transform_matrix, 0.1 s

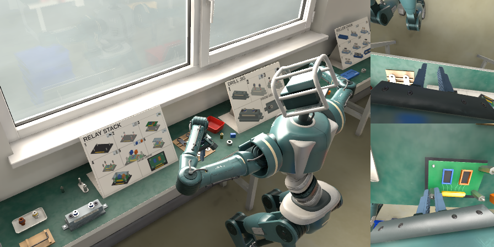R 415 -648 43, 1 0 -100, 29 -96 0, 12. L 302 321 131, 0 0 -100, 6 100 0, 28. Base. Camera -583 1051 1229, 64 -47 -61, -60 -80 0
right matrix: 0.958 0.286 0.008 0.415 0.286 -0.958 0.003 -0.648 0.008 -0.001 -1.000 0.043; gripper: 0.012
left matrix: -0.998 0.064 -0.005 0.302 0.064 0.998 0.005 0.321 0.005 0.005 -1.000 0.131; gripper: 0.028
base: 0.000 0.000 0.000

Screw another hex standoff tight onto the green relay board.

right matrix: 0.982 -0.187 0.007 0.415 -0.187 -0.982 0.008 -0.648 0.005 -0.009 -1.000 0.044; gripper: 0.000
left matrix: -0.998 0.064 -0.005 0.301 0.064 0.998 0.005 0.320 0.005 0.005 -1.000 0.131
